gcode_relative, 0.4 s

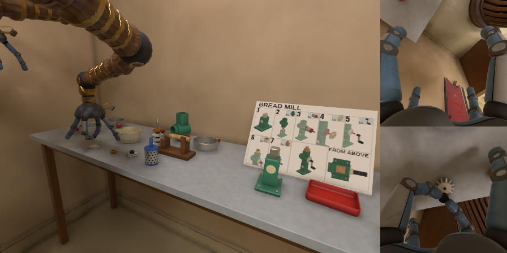R 523 345 55, 0 0 -100, -81 -59 0, 17, tips 0 -18 162, 122 0 174, 0 18 162, -127 0 172. L 279 677 389, 0 0 -100, 0 -100 0, 195, tips 0 110 179, 110 0 179, 0 -110 179, -110 0 179. Camera 77 -555 365, 79 55 -26, 58 -82 3

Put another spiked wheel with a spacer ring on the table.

T1 G91 G1 X-2.5 Y-1.1 Z-20.1 A0.0 B0.0 C0.0 S2.1
T1 M100 (index) -0.9 0.0 -0.1
T1 M100 (middle) -0.8 0.5 1.1
T2 G91 G1 X-0.2 Y0.4 Z-0.2
